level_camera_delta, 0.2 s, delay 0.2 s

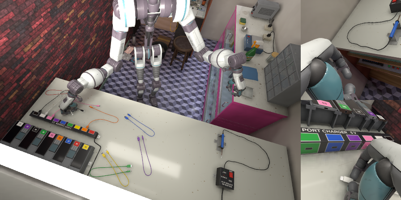R -577 1105 510, 1 99 -11, -88 -4 -48, 0, tips 25 45 131, 27 72 133, 9 54 83. L 646 900 605, 1 100 0, -54 1 84, 2, tips 24 -42 133, 27 -75 135, 9 -54 93. Base. Camera 1102, 4 86 50, 100 -5 0

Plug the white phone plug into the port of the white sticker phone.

R500476500502500496500t501511496i502490497m500501496 L500500500500500500501t500500500i499500499m500500501 B500500500
